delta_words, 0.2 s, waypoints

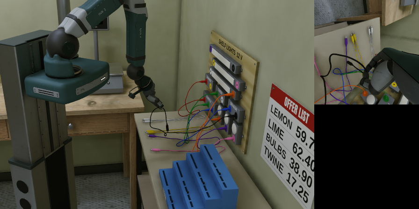R 43 682 1482, 71 67 -22, -12 43 89, 0, tips 18 39 106, 19 49 108, 7 45 63. Base. Camera 854, 1 41 91, 100 -2 0

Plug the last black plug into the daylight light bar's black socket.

R right 0 tipaway 0 open 1t501508496i502492495m500500500 B500500500
